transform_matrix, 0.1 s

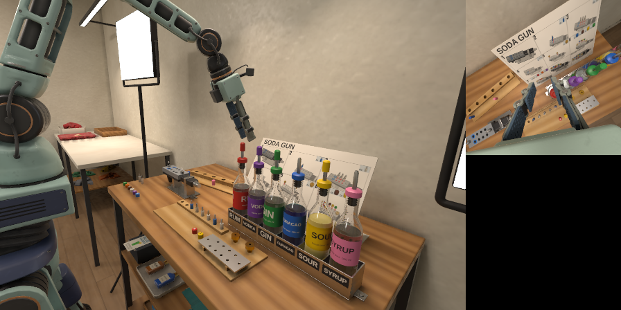R 568 -199 313, 42 -11 -90, -26 -96 -1, 40. Base. Camera 64 -734 422, 63 74 -24, 77 -64 1
matrix: 0.866 -0.265 0.425 0.568 -0.242 -0.964 -0.108 -0.199 0.438 -0.009 -0.899 0.313; gripper: 0.040
base: 0.000 0.000 0.000

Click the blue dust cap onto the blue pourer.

matrix: 0.877 -0.214 0.430 0.588 -0.196 -0.977 -0.086 -0.161 0.438 -0.009 -0.899 0.300; gripper: 0.028
